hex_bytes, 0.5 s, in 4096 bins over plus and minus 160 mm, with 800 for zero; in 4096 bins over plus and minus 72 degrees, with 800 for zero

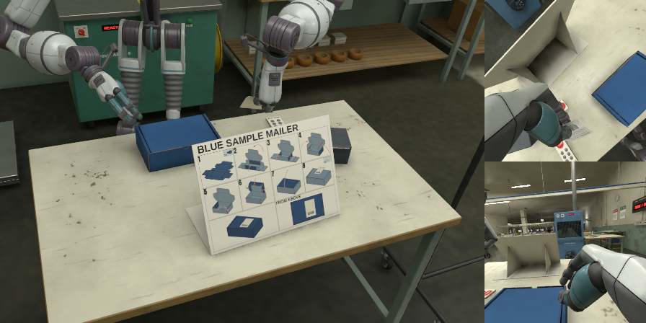R -265 866 1280, 68 72 -16, 13 -33 -93, 11, tips 21 42 153, 30 74 155, 6 74 154. L 117 803 1324, -15 74 65, -16 -67 73, 0, tips 21 -48 153, 30 -63 155, 6 -67 154. Base. Camera 1019, 5 62 78, 100 -8 0

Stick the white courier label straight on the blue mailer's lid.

800800800800800800E80800800800800800800800800800E397EA8807E1865791FFF800800800800800800800800800800800800
